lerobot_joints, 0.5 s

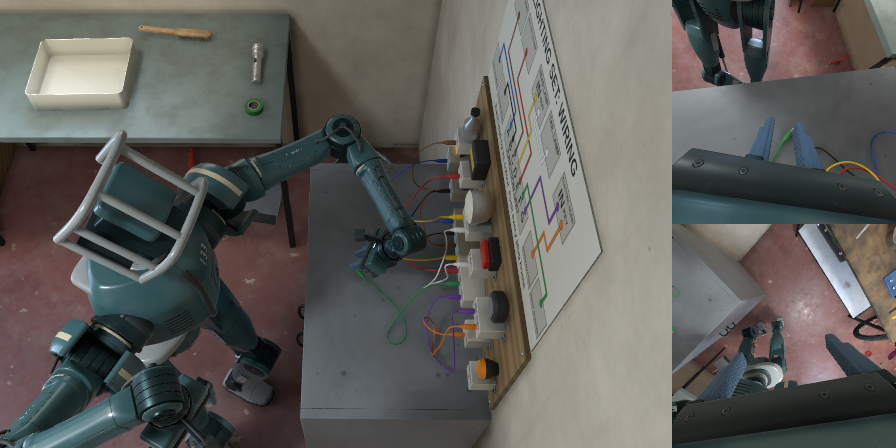R joints 160 49 -118 100 -42 111 -131, 322 -252 1340, 0 0 -100, 0 -100 0, 110. L joints 96 61 -104 98 116 -107 -137, 349 320 1025, -57 -6 -82, -10 99 -1, 27. Torso joints 452. Base. Camera 671 -365 2421, -26 46 -85, 88 47 -1
{"right_j1.pos": 160.4, "right_j2.pos": 48.9, "right_j3.pos": -117.8, "right_j4.pos": 100.4, "right_j5.pos": -42.2, "right_j6.pos": 110.6, "right_j7.pos": -131.0, "right_grip.pos": 100, "left_j1.pos": 96.3, "left_j2.pos": 61.1, "left_j3.pos": -104.1, "left_j4.pos": 97.7, "left_j5.pos": 115.6, "left_j6.pos": -106.9, "left_j7.pos": -136.5, "left_grip.pos": 24, "t1.pos": 452.0, "forward.pos": 0.0, "left.pos": 0.0, "turn_left.pos": 0.0}

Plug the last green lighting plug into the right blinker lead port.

{"right_j1.pos": 160.4, "right_j2.pos": 49.0, "right_j3.pos": -117.9, "right_j4.pos": 100.5, "right_j5.pos": -42.2, "right_j6.pos": 110.6, "right_j7.pos": -130.9, "right_grip.pos": 100, "left_j1.pos": 89.0, "left_j2.pos": 55.9, "left_j3.pos": -106.6, "left_j4.pos": 96.3, "left_j5.pos": 100.3, "left_j6.pos": -105.0, "left_j7.pos": -158.5, "left_grip.pos": 24, "t1.pos": 452.1, "forward.pos": 0.1, "left.pos": 0.0, "turn_left.pos": 0.0}
